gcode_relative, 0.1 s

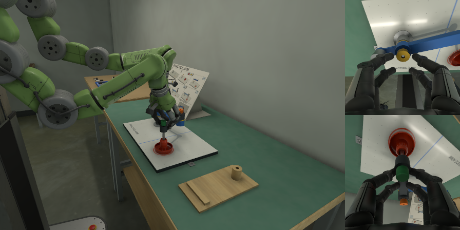R 531 -93 129, 28 25 -93, -66 75 0, 19, tips 18 -17 147, 18 18 147, -18 15 146, -18 -14 146. L 538 128 124, -20 -1 -98, 8 -100 -1, 38, tips 19 28 147, 18 -26 146, -18 -23 146, -18 23 146. Base. Camera 311 -795 461, 30 88 -38, 95 -31 2

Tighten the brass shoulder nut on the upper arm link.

T1 G91 G1 X0.0 Y0.0 Z0.0 A0.0 B0.0 C0.0 S4.3
T2 G91 G1 X1.7 Y-3.0 Z1.0 A0.3 B0.0 C12.8 S38.0
T2 M100 (middle) 0.0 -0.9 0.0
T2 M100 (ring) 0.0 1.0 0.0
